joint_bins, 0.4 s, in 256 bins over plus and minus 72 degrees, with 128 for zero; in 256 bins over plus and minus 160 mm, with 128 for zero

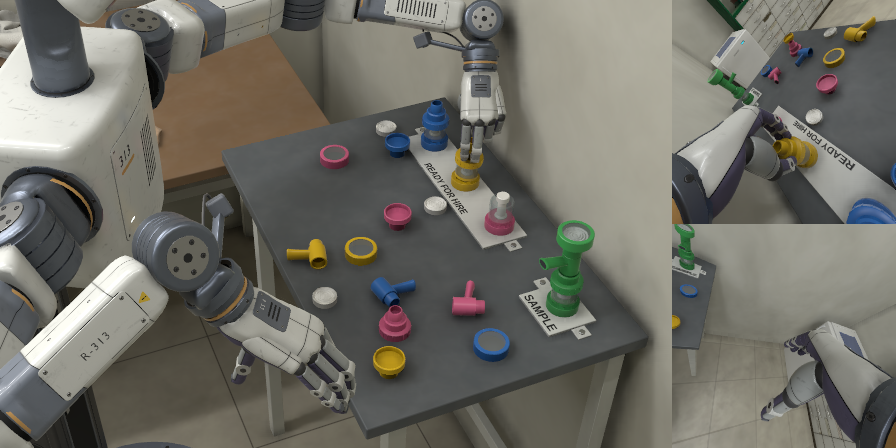R joints 114 88 -83 135 86 -86 47, 400 -330 319, 0 0 -100, 100 0 0, 96, tips 15 -12 123, 21 106 124, 4 106 125, -13 107 122, -28 104 102. L joints 76 57 -84 54 125 -81 -93, 577 434 87, 0 0 -100, -12 99 0, 28, tips 15 -26 124, 23 -67 125, 7 -70 125, -10 -43 56, -22 -42 51. Torso joints 737. Base. Camera 561 -1046 1186, -11 74 -66, 99 14 -1

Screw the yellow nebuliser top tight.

128 128 128 128 128 128 128 255 128 128 128 128 128 128 128 128 128 128 128 128 128 128 128 128 128 128 129 128 128 129 93 129 142 131 129 121 129 128 118 130 128 128 128 128 128 128 128 128 128 128
